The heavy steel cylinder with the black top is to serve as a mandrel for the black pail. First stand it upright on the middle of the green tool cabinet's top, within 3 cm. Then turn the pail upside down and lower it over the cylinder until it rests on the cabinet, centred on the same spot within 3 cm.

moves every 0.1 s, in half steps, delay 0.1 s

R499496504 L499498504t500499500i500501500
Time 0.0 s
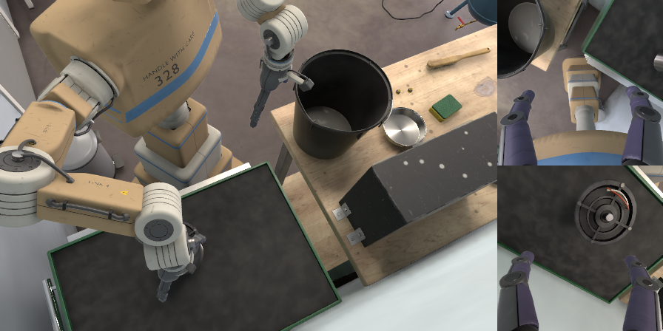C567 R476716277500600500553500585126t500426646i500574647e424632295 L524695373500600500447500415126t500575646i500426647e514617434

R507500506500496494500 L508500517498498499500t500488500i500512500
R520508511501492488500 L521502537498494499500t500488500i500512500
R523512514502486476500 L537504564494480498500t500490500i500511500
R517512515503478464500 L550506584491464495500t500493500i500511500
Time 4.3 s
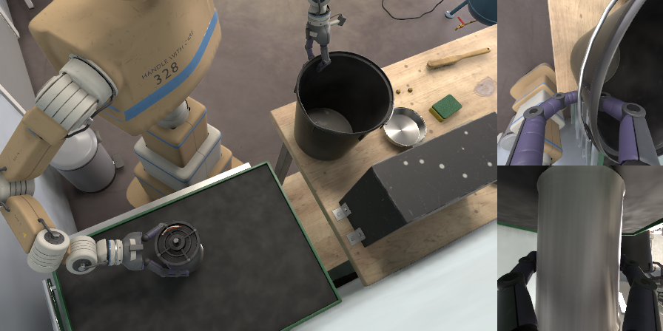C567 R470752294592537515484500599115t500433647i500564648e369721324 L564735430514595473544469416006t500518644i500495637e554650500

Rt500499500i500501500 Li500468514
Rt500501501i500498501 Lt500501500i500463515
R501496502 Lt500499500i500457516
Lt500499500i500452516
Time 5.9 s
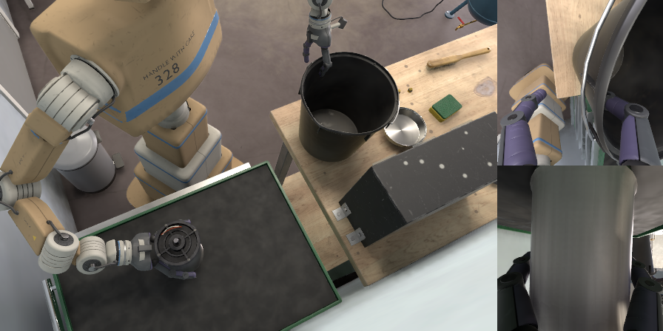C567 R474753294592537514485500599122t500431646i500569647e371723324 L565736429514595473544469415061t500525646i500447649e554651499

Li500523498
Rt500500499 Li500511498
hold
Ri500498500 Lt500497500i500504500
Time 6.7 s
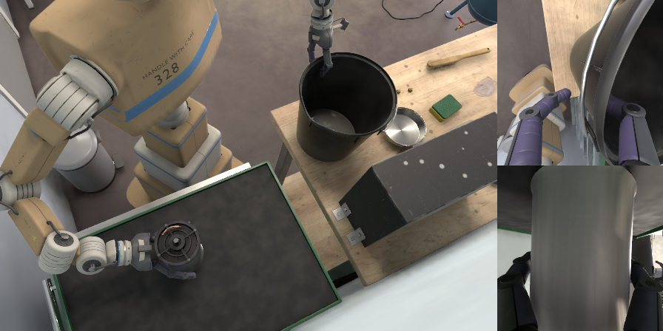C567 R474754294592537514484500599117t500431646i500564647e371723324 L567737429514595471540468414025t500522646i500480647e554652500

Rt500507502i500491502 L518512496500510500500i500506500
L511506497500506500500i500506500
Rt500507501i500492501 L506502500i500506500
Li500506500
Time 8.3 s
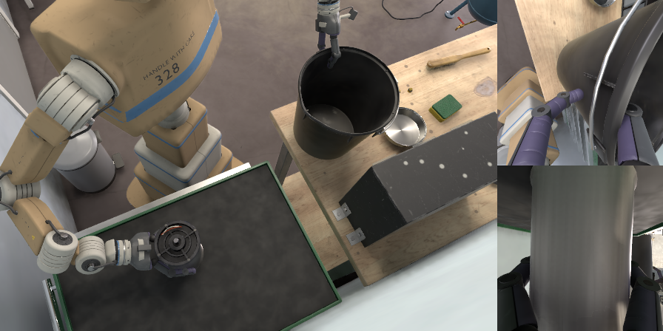C567 R474752294592537515484500599099t500440647i500556647e371723324 L571728428517588456533452418000t500514644i500498643e550657512

R511490480t500512502i500477501 L501484502494514498500
R521490460t500513502i500475501 L506478500494524498500
R531490444i500473500 L510474494494534498500
R535490437t500513501i500470500 L509472490496538499500
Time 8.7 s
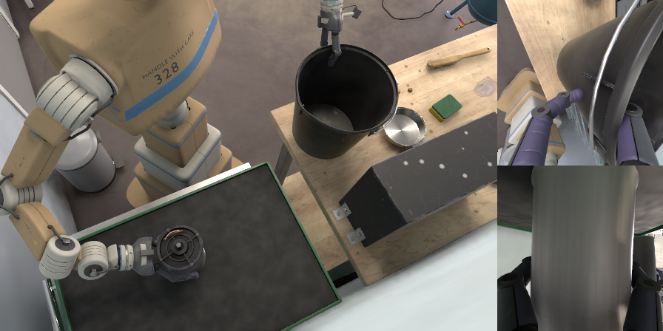C567 R476752290592537515484500599098t500441647i500556647e373722320 L572725428512587452522451416000t500514644i500498643e549658513

R530490442t500515501i500469500 L506472487496538499500
R523494452i500468500 L502472484494536498500
R516500463t500516501i500466499 L501472482494538498500
R508502477t500517502i500465499 L498476477496538499500
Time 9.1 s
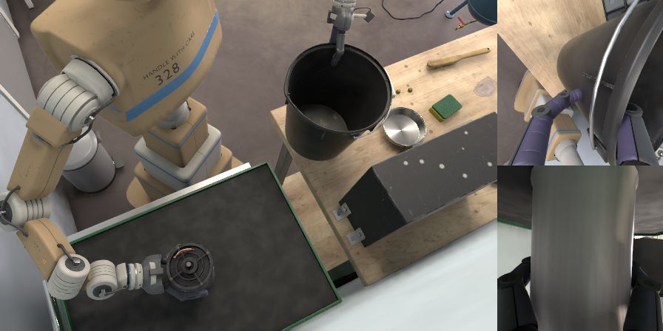C567 R482752280592537515484500599097t500442647i500556647e380721311 L573720424498587450498450413000t500514644i500498643e550656510

Rt500518502i500463499 L497478472496538499500e514474454
Rt500519501i500462498 L495480465496536501500
Rt500521501i500461497 L494478461494536500500
Ri500459497 L488480460494536500500
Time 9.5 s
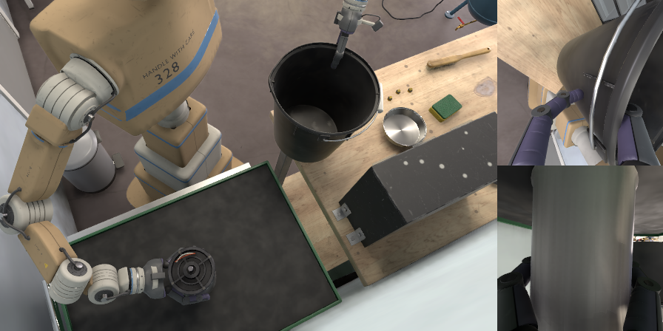C567 R483752278592537515484500599097t500442647i500556647e382720309 L572716418484586452475450417000t500514644i500498643e554650501

Rt500522501 L487482457496536501500
L481482454496538501500
Rt500524501i500457496 L478484451496538501500
Rt500525501i500455496 L475486448496536501500
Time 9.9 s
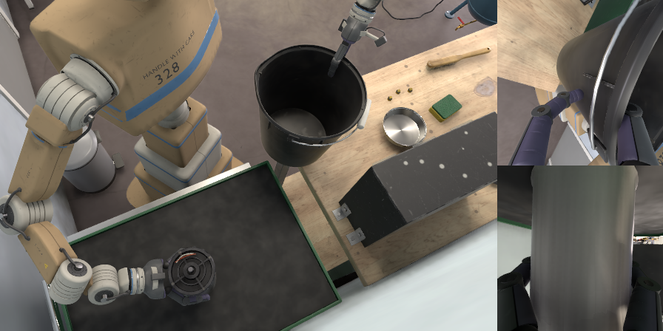C567 R483752278592537514484500599096t500442647i500555647e382720309 L569713409472586457453449428000t500514644i500498643e556646487

Rt500526500i500454495 L472488443496536501500
Rt500527500i500453494 L467488439495538503500
L463488438495538503500
L465490445495532503500
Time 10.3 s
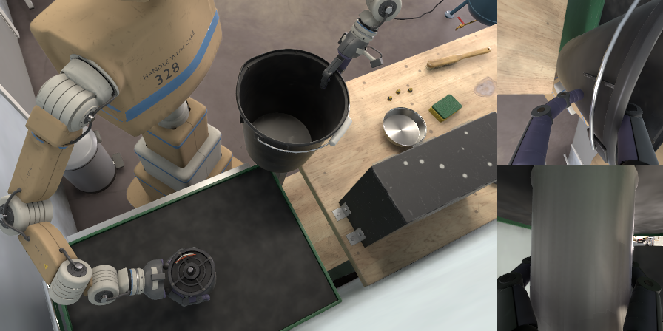C567 R483752278592537514484500599095t500443647i500555647e382720309 L563712396461586466436448443000t500514644i500498643e556643470

L467492452495526503500
L476494467495518503500i500532477
L483494479498514501500
L490494491498508501500
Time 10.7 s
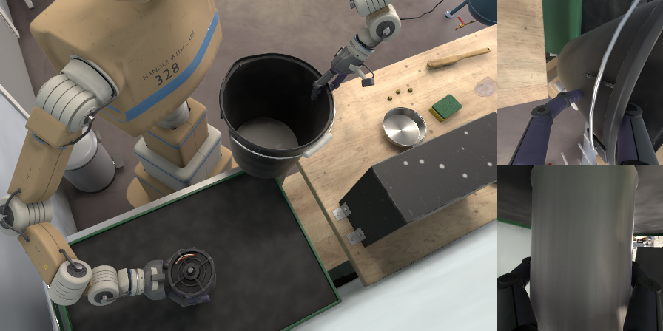C567 R483752277592537514484500599095t500443647i500555647e382720308 L557711387455585473427448456000t500514644i500498643e553642456

L496496499497502503500
hold
hold
Rt500524502i500457496
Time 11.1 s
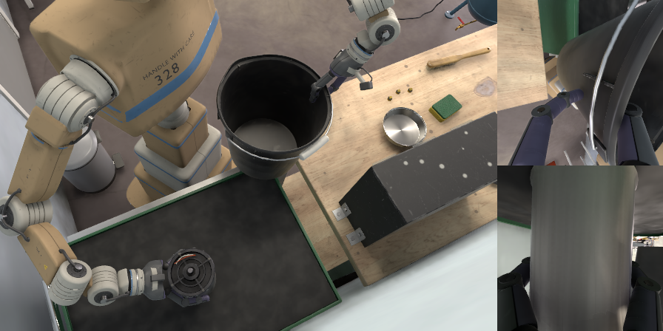C567 R483752277592537514484500599095t500442647i500555647e382719308 L557711386455585474426448458000t500514644i500498643e552641453

Rt500511501i500480501 L499494504499500504500
Rt500499500i500500501
Rt500498500i500502500
Rt500497500i500504500
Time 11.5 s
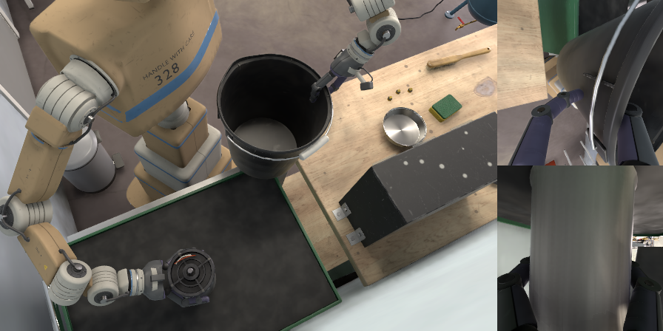C567 R483752277592537515484500599101t500439646i500557647e382719308 L557711386454585474426448458000t500514644i500498643e552641453

Rt500489500i500513500
Rt500489500i500515500
Rt500490499i500514498
Rt500495499
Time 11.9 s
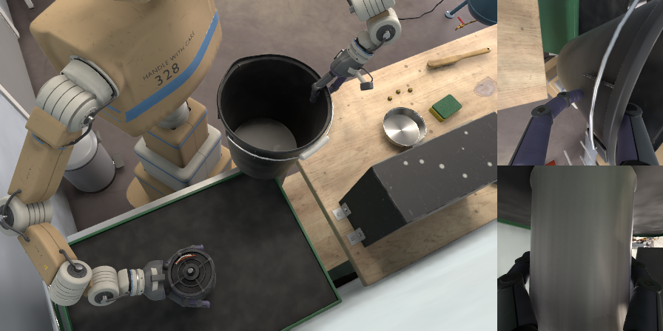C567 R483753277592537515484500599126t500427646i500572647e382719308 L557711385454585474426448458000t500514644i500498643e552641453

Rt500498499i500503499
Rt500502500i500502500
R497486505t500508502i500492503
R493470504t500510503i500486505
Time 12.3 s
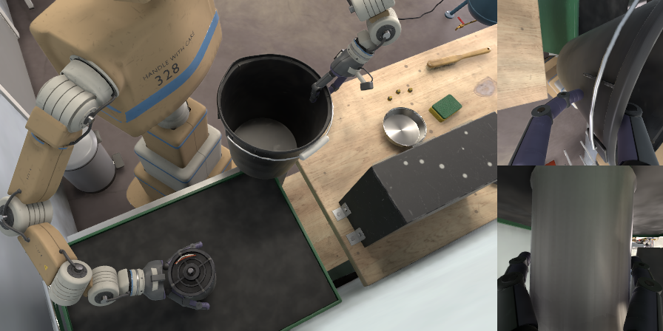C567 R483753277592537515484500599126t500424645i500577645e382719308 L557711386454585474426448458000t500514644i500498643e552641453

R482438504t500508503
R474408503
R470392502t500503501i500496501e478470488
R472386503t500503501i500496501e486468484
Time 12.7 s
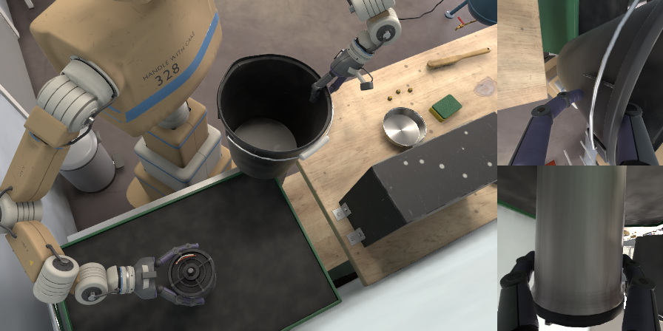C567 R479739277592538514485500599114t500434648i500564650e378716308 L557711386454585474426448458000t500514644i500498643e552641453

R502396507t500494498i500507497
R540412513t500492497
R546442512t500494498 L499498504t500474485i500532478
R523474506
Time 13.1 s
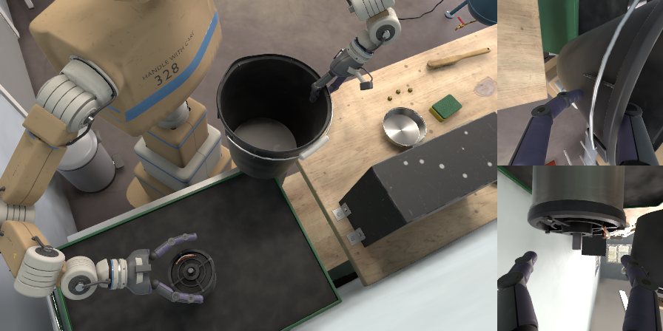C567 R482720279592538514484500599124t500429646i500569648e378710304 L557711386454585474426448458000t500514644i500498643e552641453

hold
Rt500501500
hold
hold
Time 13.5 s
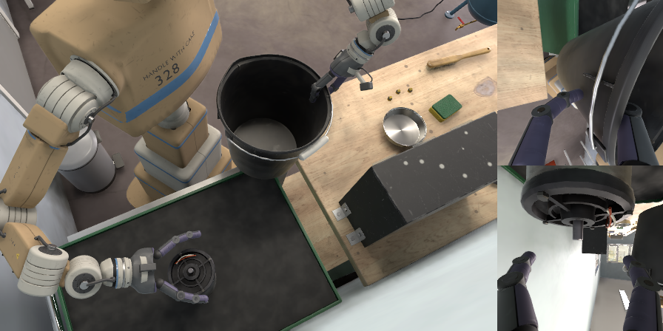C567 R483718279592537514484500599126t500428646i500571647e379709302 L556711385454585474426448458000t500514644i500497644e552641453

hold
R498496506
hold
hold
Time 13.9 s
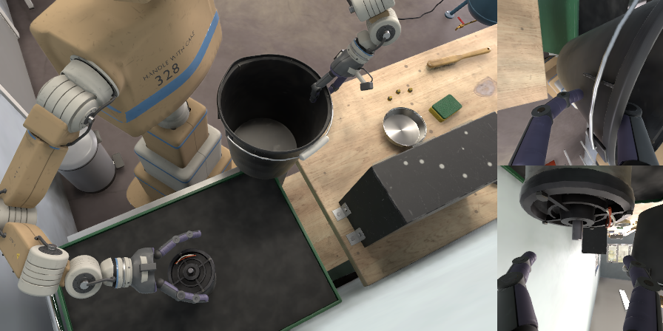C567 R484718279592537515484500599125t500429646i500571647e379709302 L557711386454585474426448458000t500514644i500497644e552641453

hold
R536480514515498504500t500508500i500493500
R572464525530496510500t500512500i500489500
R573458528543494516500t500511500i500489500
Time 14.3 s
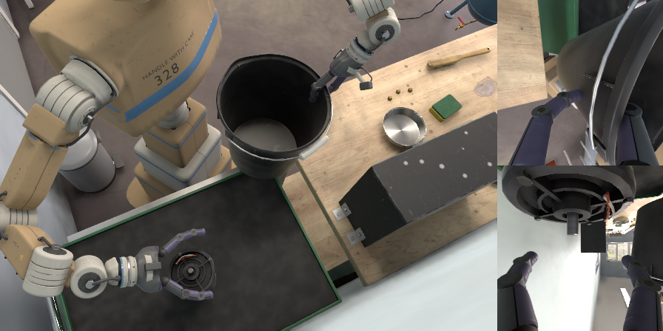C567 R488716281591538518483492598116t500434646i500566647e381708300 L556711386455585474426448457000t500514644i500497644e552641453

R553464525551492518500t500507499i500490499
R541466523555490519500t500505500i500490500
R540464527556486521500t500504500i500489500
R543460534554482523500t500506500i500488500e600460465
